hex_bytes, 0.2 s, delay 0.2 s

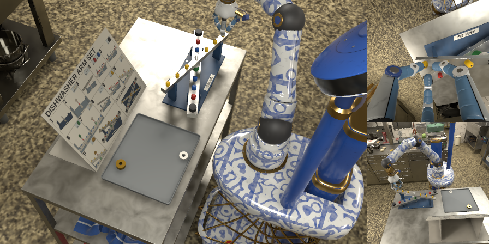R 194 1197 1261, 2 100 0, -95 2 -31, 20, tips 0 -18 145, 16 9 145, -16 10 146. Base. Camera 1360, 2 83 56, 100 -3 0

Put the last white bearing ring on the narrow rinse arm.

9C28EF8147F98007B4B1A800800800800800800800800800800800800
